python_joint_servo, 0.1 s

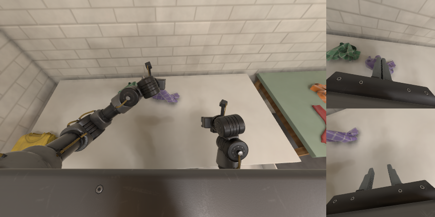R joints -7 -7 4 140 -19 -100 11, 411 -230 961, 53 0 -85, 0 -100 0, 38. L joints 39 12 -52 107 -11 -85 61, 614 36 1040, 78 -11 -62, -12 -99 3, 1. Torso joints 845. Base. Head 0 57. Camera 120 0 1527, 54 0 -84, 0 -100 0
right.servo_j([-0.126, -0.131, 0.067, 2.441, -0.334, -1.753, 0.191])
right.gripper.move(0.038)
left.servo_j([0.684, 0.208, -0.913, 1.871, -0.190, -1.485, 1.067])
left.gripper.move(0.001)
torso.move(0.845)
base.move(0.000, 0.000, 0.000)
head.move(0.002, 0.999)

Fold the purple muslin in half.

right.servo_j([-0.126, -0.131, 0.066, 2.441, -0.336, -1.754, 0.193])
left.servo_j([0.708, 0.229, -0.929, 1.925, -0.188, -1.482, 1.070])
left.gripper.move(0.000)
